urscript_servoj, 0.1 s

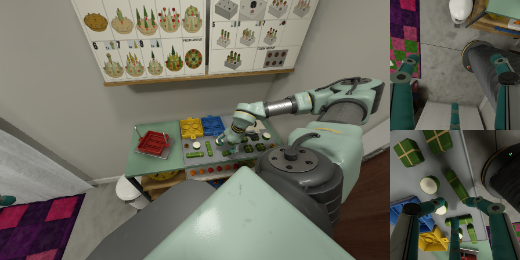R joints 58 94 -86 135 -139 76 106, 281 -436 78, 14 -4 -99, -16 98 -6, 46, tips 0 -31 147, 27 16 146, -27 16 147. L joints 112 61 -86 123 -114 129 -60, 368 287 337, 0 0 -100, 19 -98 0, 142, tips 0 82 147, 71 -41 147, -71 -41 147. Torso joints 400. Base. Head -39 48. Camera 84 -51 633, 52 -42 -74, -63 -78 0
servoj([1.0070, 1.6443, -1.5052, 2.3497, -2.4200, 1.3275, 1.8562]) # right
rq_move(172) # right
set_thumb([0.000, -0.031, 0.147]) # right
set_index([0.027, 0.016, 0.146]) # right
set_middle([-0.027, 0.016, 0.147]) # right
servoj([1.9475, 1.0620, -1.5003, 2.1553, -1.9965, 2.2482, -1.0447]) # left
rq_move(0) # left
set_thumb([0.000, 0.082, 0.147]) # left
set_index([0.071, -0.041, 0.147]) # left
set_middle([-0.071, -0.041, 0.147]) # left
set_torso([0.400])
set_base([0.000, 0.000, 0.0000])
set_head([-0.6835, 0.8375])

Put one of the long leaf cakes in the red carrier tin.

servoj([0.9778, 1.6937, -1.5338, 2.3453, -2.4227, 1.2505, 1.8112]) # right
set_thumb([0.000, -0.031, 0.146]) # right
set_middle([-0.027, 0.016, 0.146]) # right
servoj([1.9471, 1.0611, -1.5013, 2.1535, -1.9975, 2.2480, -1.0458]) # left
set_base([0.000, 0.000, 0.0001])
